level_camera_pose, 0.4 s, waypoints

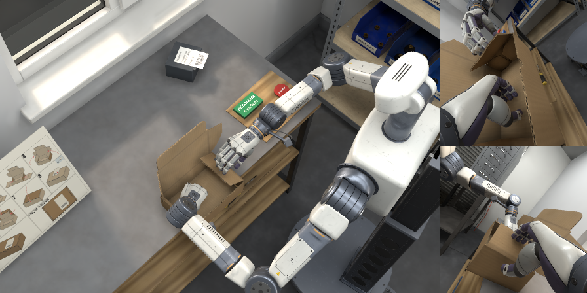R 57 1642 851, -47 77 -43, -56 -64 -53, 64, tips 15 7 124, 21 85 126, 4 85 125, -12 87 122, -28 88 109. L -63 1719 752, -17 98 14, -50 4 -87, 30, tips 15 -24 124, 21 -69 126, 4 -70 125, -12 -70 121, -27 -72 109. Base. Camera 2538, 1 87 49, 100 -1 0
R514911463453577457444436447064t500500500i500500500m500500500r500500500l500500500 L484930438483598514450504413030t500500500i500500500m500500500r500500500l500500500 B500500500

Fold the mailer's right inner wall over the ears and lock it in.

R510914460471591471435459436059t500506500i500498500m500498500r500496500l500496500 L485933438486598515449505414014t507494499i500499500m500500499
